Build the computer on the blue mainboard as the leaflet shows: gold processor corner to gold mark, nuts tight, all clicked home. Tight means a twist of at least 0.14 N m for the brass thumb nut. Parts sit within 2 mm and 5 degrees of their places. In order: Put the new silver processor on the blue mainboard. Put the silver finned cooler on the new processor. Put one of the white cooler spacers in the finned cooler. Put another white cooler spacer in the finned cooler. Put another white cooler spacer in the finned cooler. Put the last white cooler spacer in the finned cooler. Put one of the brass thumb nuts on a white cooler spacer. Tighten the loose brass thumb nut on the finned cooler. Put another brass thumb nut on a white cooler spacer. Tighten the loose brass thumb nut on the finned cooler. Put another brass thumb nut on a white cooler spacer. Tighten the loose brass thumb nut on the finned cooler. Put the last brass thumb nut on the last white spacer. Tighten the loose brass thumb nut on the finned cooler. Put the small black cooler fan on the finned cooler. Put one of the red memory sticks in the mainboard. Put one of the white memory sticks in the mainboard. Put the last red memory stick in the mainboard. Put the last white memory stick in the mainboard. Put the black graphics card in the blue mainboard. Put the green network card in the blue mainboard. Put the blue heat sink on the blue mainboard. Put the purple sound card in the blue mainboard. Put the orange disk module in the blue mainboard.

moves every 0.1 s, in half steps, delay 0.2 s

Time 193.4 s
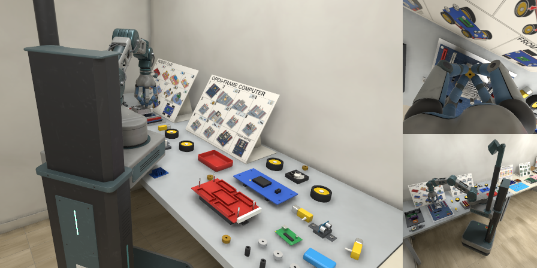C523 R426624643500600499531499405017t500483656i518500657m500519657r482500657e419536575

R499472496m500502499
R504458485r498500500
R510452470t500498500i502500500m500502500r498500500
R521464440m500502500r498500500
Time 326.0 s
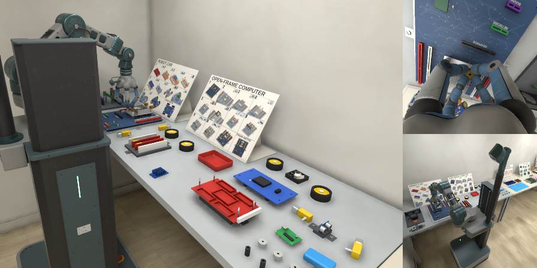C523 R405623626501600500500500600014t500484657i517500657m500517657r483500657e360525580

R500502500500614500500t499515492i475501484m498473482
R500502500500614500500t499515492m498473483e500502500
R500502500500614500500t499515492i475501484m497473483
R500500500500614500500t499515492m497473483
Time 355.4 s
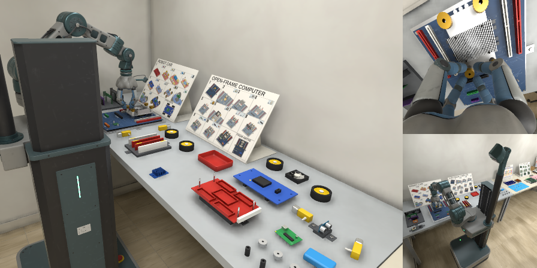C523 R405623626500600500451500413026t500478656i524500658m500523657r477500657e361523581

R500498500500414500500e497506496
R500500500500394500500t500499500r499500500
R500500500500386500500
R500500500500384500500
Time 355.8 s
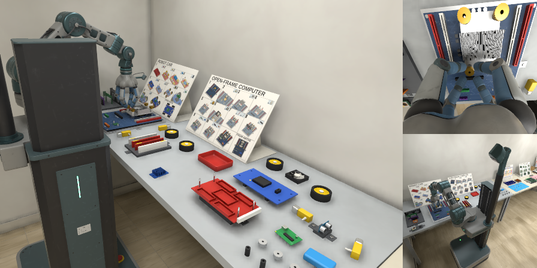C523 R405622626500600500488500401029t500476657i524500658m500524657r476500657e361523580

R500500500500384500500
R500500500500384500500e500508498
R500500500500384500500
R498498500500384500500
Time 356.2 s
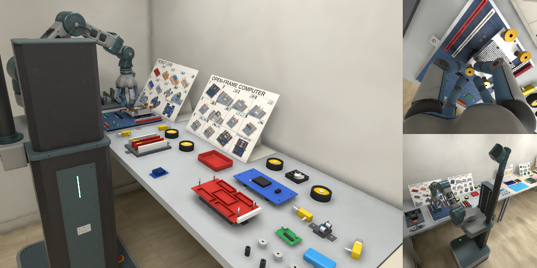C523 R405622626500600500575500434030t500476657i525500658m500524657r476500657e361523580

R500500500500384500500
R500500500500384500500
R500500500500386500500e500508498
R500500500500386500500
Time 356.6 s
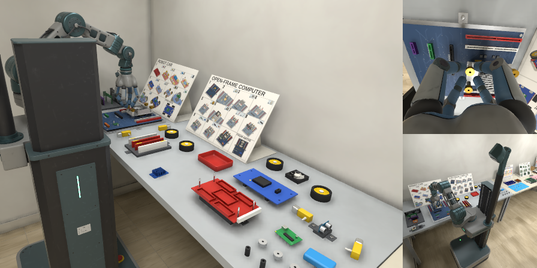C523 R405622626500600500600500504030t500476657i525500658m500524657r476500657e360523580

R500500500500384500500
R502500500500384498500
R500500500500384498500
R498500500498384500500
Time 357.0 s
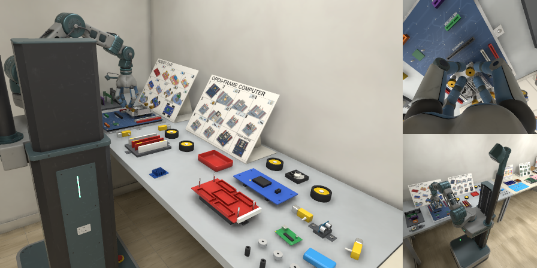C523 R405622626500600501553500585030t500476657i525500658m500524657r476500657e360524579

R500500500498384500500e498508498
R500500502500384500500
R500500500500384500500
R500500500500386500500
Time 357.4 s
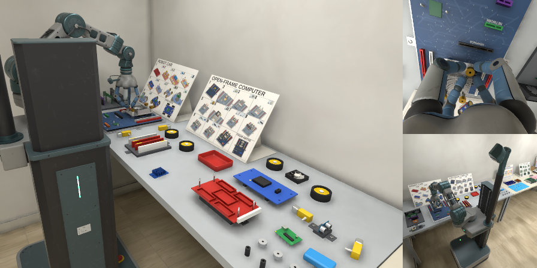C523 R405622626500600500480500598030t500476657i525500658m500524657r476500657e360525579

R500500500500386500500
R500498500500384498500
R500500500500384498500e493506495
R500502500500388500500
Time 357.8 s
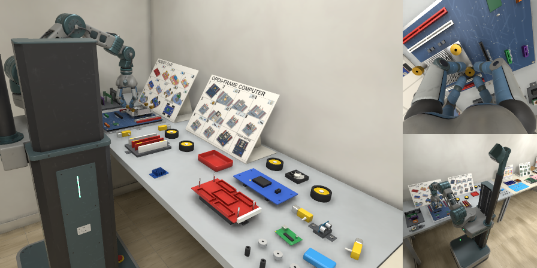C523 R405622626499600500408500539030t500476657i525500658m500524657r476500657e360525579

R500506498500404500500
R500512500500426500500
R500512500500458500500
R500508500
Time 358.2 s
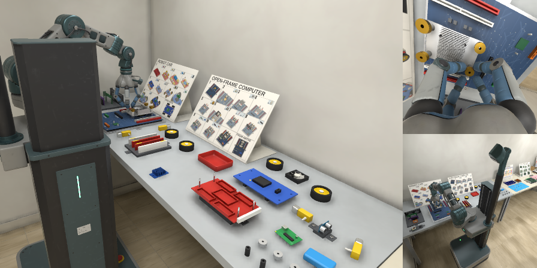C523 R405622626500600500406500465029t500476657i525500658m500524657r476500657e360526579

R502504502500498500500t500497501
Rt500496502
hold
Rt500495502
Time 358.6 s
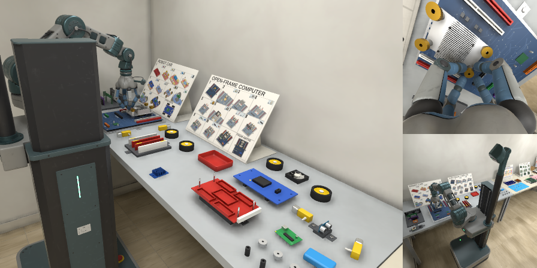C523 R405623626500600500412500453027t500479656i525500658m500524657r476500657e360526579

Rt500501502i494500500m500496500r504500500
Rt500502501
Rt500503501m500496500r504500500
Rt500499500i494500499m500495500r505500500
Ri494500499
Rm500495500r505500500
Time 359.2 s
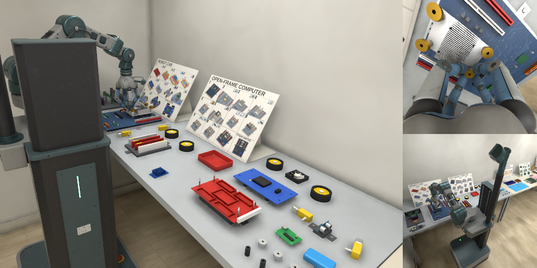C523 R405624626500600500412500453021t500481657i520500658m500521657r479500657e360526579

Rt500503499i494500497m500496497r505500497
Rt500510496i485500491m500486492r515500492
Rt500516492i475500485m500477486r524500485
Rt500516491i474500483m500475485r525500484
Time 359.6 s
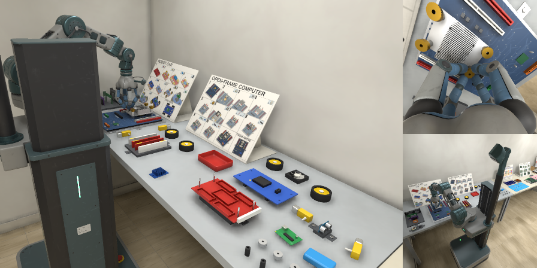C523 R405624626500600500412500453018t500481657i517500658m500518657r481500658e361526579

R500500500500504500500t500515492r525500485
R500500500500528500500i475500484
R500498500500558500500i475500485
R500498500500588500500
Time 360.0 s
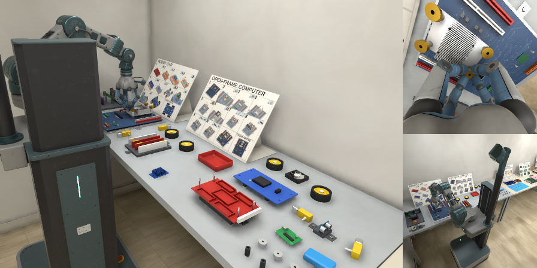C523 R405624626500600500408500461015t500483656i516500657m500517656r483500656e361526580

R500500500500606500500e497498496
R500500500500614500500
R500498500500616500500
R500498500500616500500
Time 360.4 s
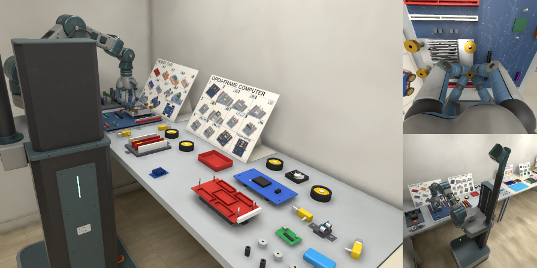C523 R405624626500600500406500533015t500483656i516500657m500517656r483500656e361526580

R500500500500616500500e500502500
R500500500500616500500
R500498500500616500500
R502500500500616500500
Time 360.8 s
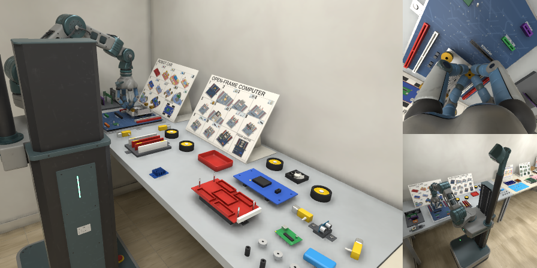C523 R405624626500600500464500593015t500483656i516500657m500517656r483500656e361525580

R502500500500616500500
R502498500500616500500e500504498
R502498500500616502500
R502500498500616500500
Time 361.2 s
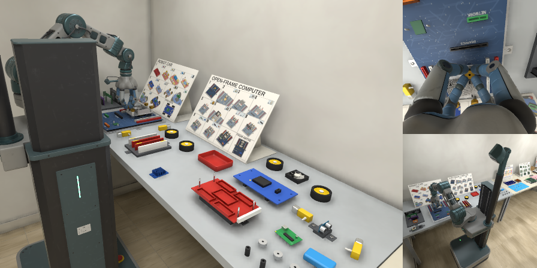C523 R405624627500600500548500588015t500483656i516500657m500517656r483500656e361525580

R502500498500616500500
R500498498500616500500
R500498498500616500500
R500498498500616500500e500500500
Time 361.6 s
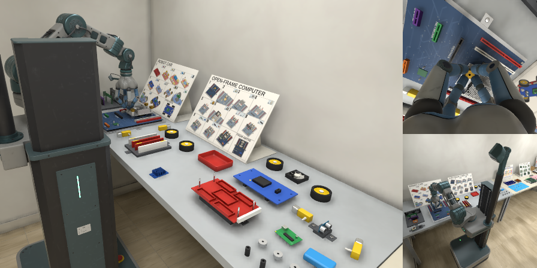C523 R405624627500600500598500521015t500483656i516500657m500517656r483500656e361524580

R500498498500616500500
R500498498500616500500
R500498498500616500500
R500498498500616500500e500504498
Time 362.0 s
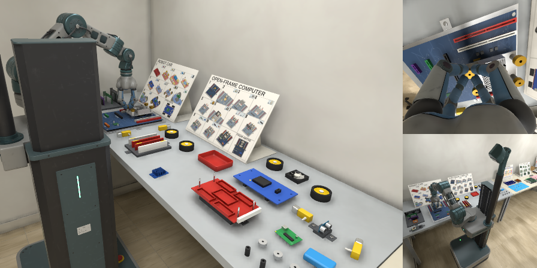C523 R405624627500600500579500439015t500483656i516500657m500517656r483500656e361524581

R500498498500616500500
R500498498502618500500
R500498498500614500500
R500498498500598500500
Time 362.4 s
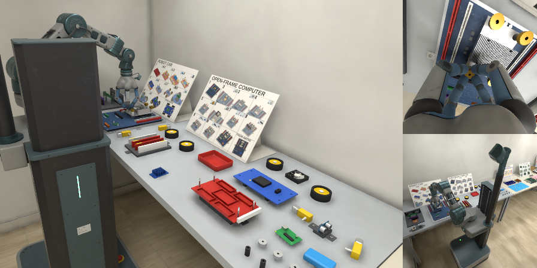C523 R405624626500600500505500400015t500483656i516500657m500517656r482500657e361524580

R498498500500576500500
R498498500500544500500
R498500500i475499484r526499484
R498500502500504500500i476499485m500477486r526499484
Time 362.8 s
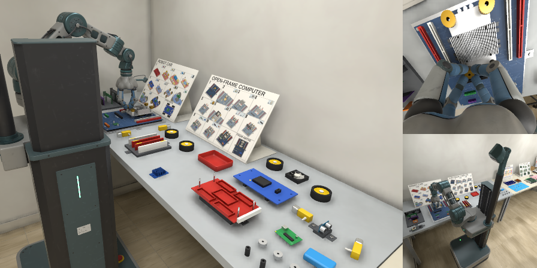C523 R405624626500600500452500412015t500483656i516500657m500517656r481500657e361523581

Ri476499485r527499484
Ri477499486r527499484
Ri477498486r527499484
Ri477498486r527498484
Ri477498486r527498484
Ri477498486r527498484
Ri477498486m499477486r527498484
Rt500512494i481498489m499481489r522498487
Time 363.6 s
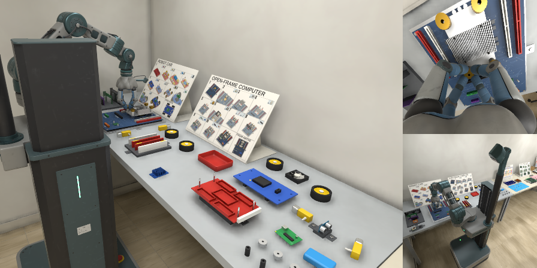C523 R405624626500600500450500413015t500483656i515500657m500517656r481500657e362523581

R498500502t500505498i493499496m500493496r509499496
Rt500499500i501500500m500501500r499500500
R498500502500500500500t500497500i503500500m500503500r497500500
Rt500496500i504500500m500504500r496500500
R500492500
R500480500t500499500
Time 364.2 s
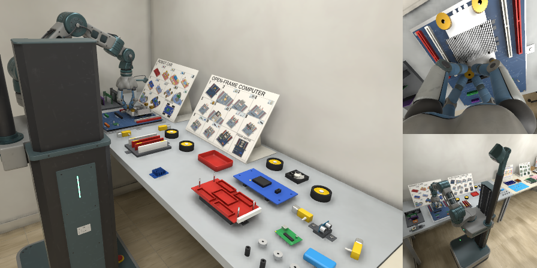C523 R405624626500600500450500413021t500480656i519500657m500520657r478500657e361523581

R504462497500494500500t500499500i503500500m500502500
R510452497500486500500t500499500i504500500m500502500
R519462493500468500500t500498501m500502501
R531482489500450500500t500498501m500502501e514504496
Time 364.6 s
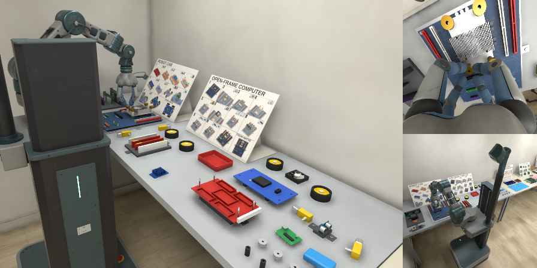C523 R405618626500600500453500412025t500478656i521500657m500522657r476500657e361521580

R542496485500434500500e519512495
R550502482500424500500
R554504482500420500500
R554506482500418500500
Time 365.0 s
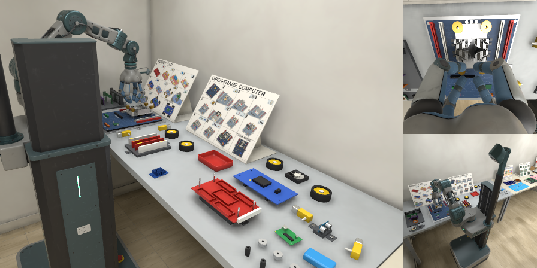C523 R414615623500600500499500400029t500476657i524500657m500524658r476500657e364522578

R552506480500416500500
R552504480500416500500
R552504480500416500500
R552504482500418500500
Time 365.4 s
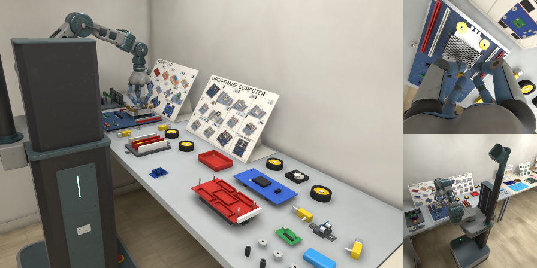C523 R425616619500600500558500418029t500476657i524500657m500524658r476500657e372524579

R552504482500418498500e528518500
R552506482500416498500
R552506480500416500500r499500500
R552504480500416500500
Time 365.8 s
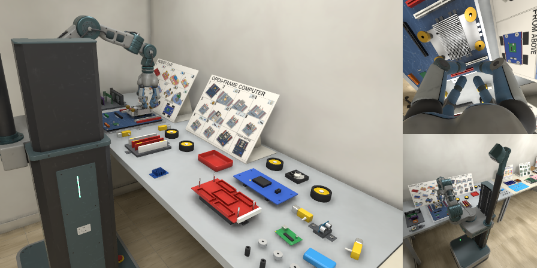C523 R437617614500600500594500467029t500476657i524500657m500524658r476500657e379527579

R552504480500418500500
R550504482500418500500
R550504482500420500500
R546504483500426500500e530518497
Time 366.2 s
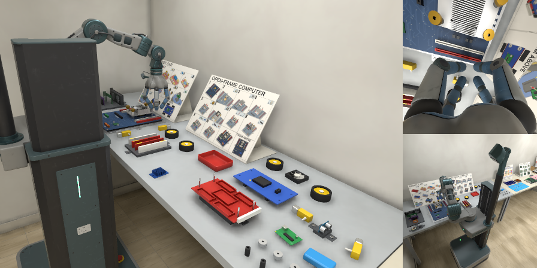C523 R448618610500600500596500528029t500476657i524500657m500524658r475500657e387529579

R536504486500442498500
R527504490500456498500
R517502493500472500500
R510500497500484500500
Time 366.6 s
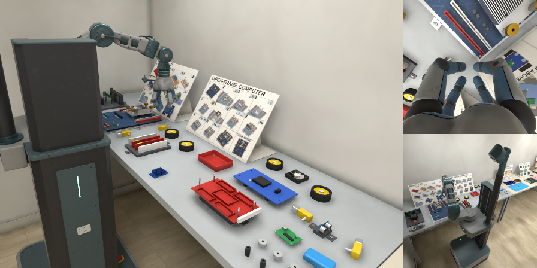C523 R455618607500600500576500565029t500476657i524500657m500524658r475500658e392532579

hold
hold
R500500500500500500500
hold
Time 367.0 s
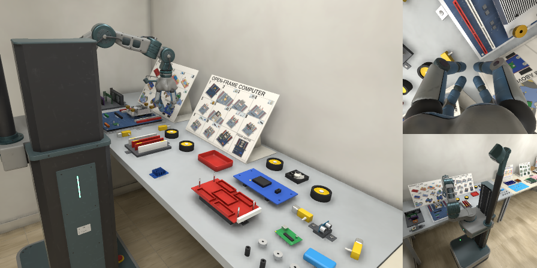C523 R457619607500600500569500573029t500476657i524500657m500524658r475500658e394533579

hold
B495500501
B485500502
B472500503
B461500504
B453500506
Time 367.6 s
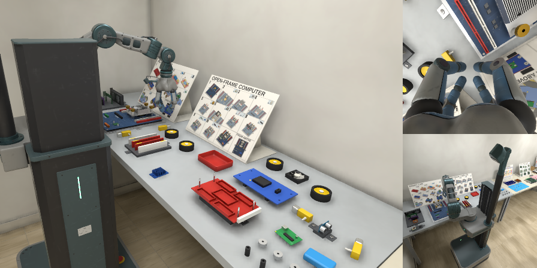C523 R459619604500600500568500573029t500476657i524500657m500524658r475500657e397533574

B446500507
B440500507
B437499507
B437499508
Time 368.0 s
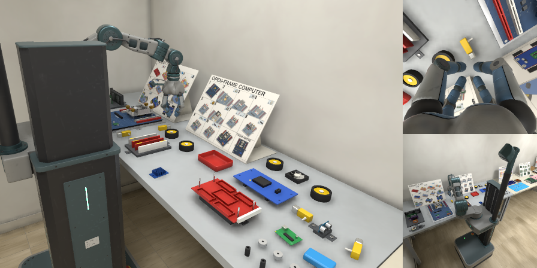C523 R471619587500600500567500574029t500476657i524500657m500524658r475500657e410533556

B439499506
B443500505
B450500505
B458500505
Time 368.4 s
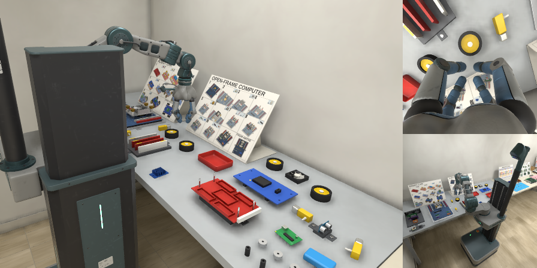C523 R484619570500600500566500575029t500476657i524500657m500524658r475500657e422533540

B468500504
B479500502
B491500501
B493500500
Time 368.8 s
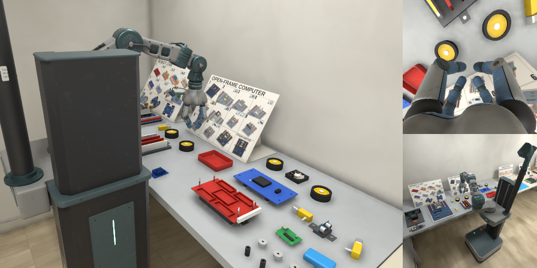C523 R495619555500600500565500576029t500476657i524500657m500524658r475500657e434533523

B485500499
B473500498
B462500497
B453500497
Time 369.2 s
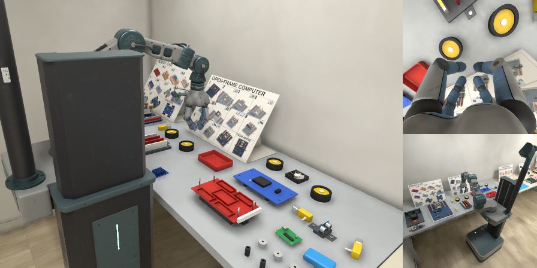C523 R498619551500600500564500576029t500476657i524500657m500524658r475500657e438533518

B446500496
B441500496
B438500496
B437500496
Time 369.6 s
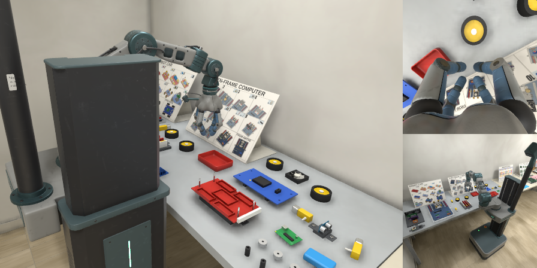C523 R513619533500600500565500576029t500476657i524500657m500524658r475500657e453533500

B438500495
B443500495
B450500496
B458500498
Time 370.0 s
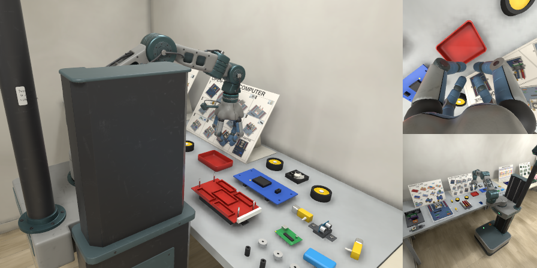C523 R532619510500600500566500575029t500476657i524500657m500524658r475500657e471533478

B468500498
B479500499
hold
hold
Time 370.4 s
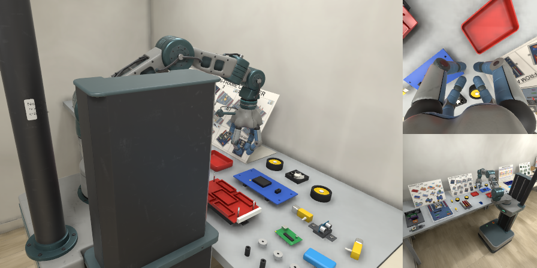C523 R542619496500600500567500574029t500476657i524500657m500524658r475500657e479533468

hold
hold
hold
hold
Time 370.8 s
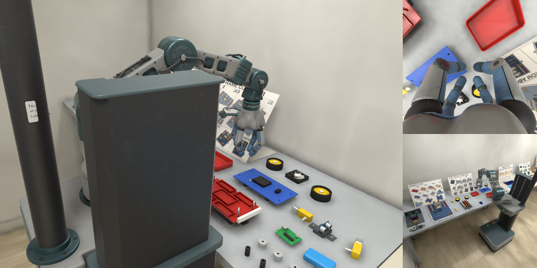C523 R543619495500600500567500574029t500476657i524500657m500524658r475500657e481533466

R508500499500494500500
R518502497500486500500
R534506495500474500500
R547508491500462500500
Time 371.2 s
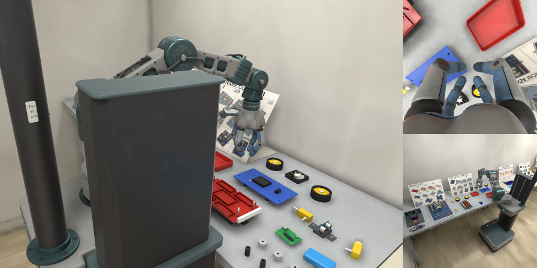C523 R544619495500600500564500577029t500476657i524500657m500524658r475500657e482533466

R565508488500450500500
R577510486500440500500
R583512485500434500500
R585512487502432500500
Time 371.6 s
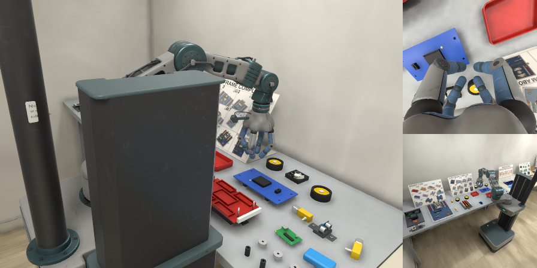C523 R556620493500600499537501593029t500476657i524500657m500524658r475500657e493538467

R585512485502434500500
R585512485502434498500
R579512486502436498500
R573510487500442498500
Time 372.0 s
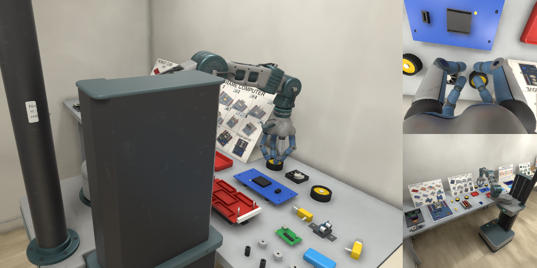C523 R574623490499600500488500599029t500476657i524500657m500524658r475500657e510545466

R559508489500454498500e554532494
R543506493502466498500
R526504496502478498500
R514500498500488500500
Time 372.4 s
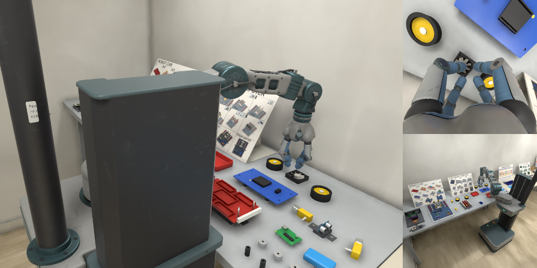C523 R588625487499600499451500587029t500476657i524500657m500524658r475500657e521551465

R506500501500494500500
hold
R500500500
hold
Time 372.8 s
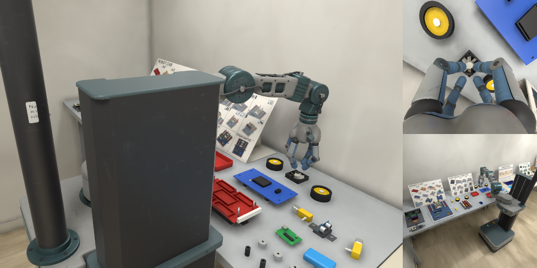C523 R591625487500600500443500582029t500476657i524500657m500524658r475500657e523552464

hold
hold
hold
R500500498
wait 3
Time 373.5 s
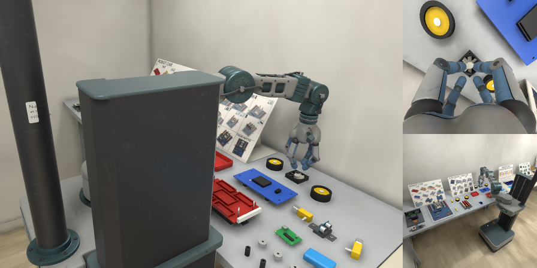C523 R591625486500600500443500582029t500476657i524500657m500524658r475500657e523552464

R500510500t500488500i512500501m500512500r489500500
R500524500t500478500i522500501m500522500r478500500
R500542498500502500500i521500500m500521500
R502550498
R500540500
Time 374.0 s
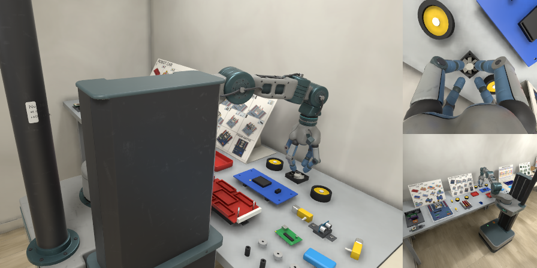C523 R591628486500600500443500582048t500466658i533500658m500533658r467500658e524553464

R500522500
R498510500
hold
hold
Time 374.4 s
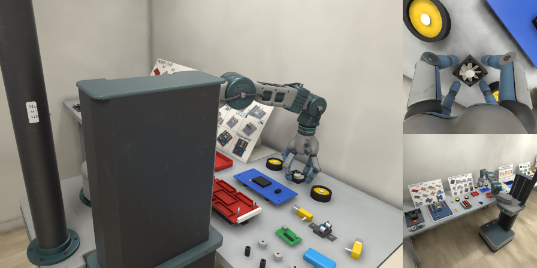C523 R591636486500600500444500583073t500454657i546500657m500546658r453500658e524556464

hold
Rt500505500i495500500m500494500r505500500
hold
Rt500505500r505500500
Rt500505500i496500500m500494500r505500500
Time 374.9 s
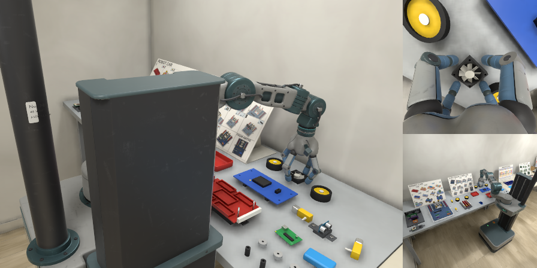C523 R591637486500600500444500583069t500456657i545500657m500544658r455500658e524556464

Rt500505500i496500500m500494500r505500500
Rt500505500i496500500r505500500
Rt500501500i496500500m500499500r505500500
Rt500499500i496500501r500500499
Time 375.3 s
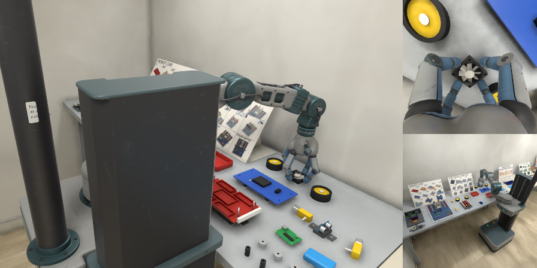C523 R591636486500600500444500583058t500462658i540500657m500538658r460500658e524556464

Ri496500500
Rt500509497i490500497m500487496r512500496
Rt500517495i479500492m500475491r525500492
Rt500522491i470500486m500467485r533500486
R500494500t500521492r532500487
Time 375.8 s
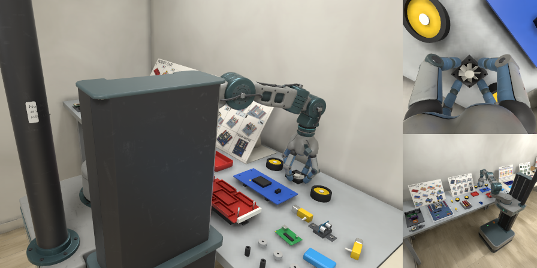C523 R591636486500600500444500583056t500463657i536500657m500537658r461500657e524556464

R500484500
R500466500
R498446500
R490438502e484472500
